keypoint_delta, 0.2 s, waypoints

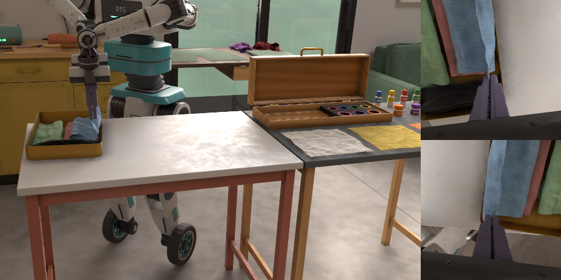R -434 503 1805, 5 100 1, -98 5 -21, 2. L -384 504 1576, 2 100 0, 98 -2 21, 2. Base. Camera 618, 1 35 94, 100 -3 0

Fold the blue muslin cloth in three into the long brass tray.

R473507493511497504520499506 L478505494512499504503501502 B500500500
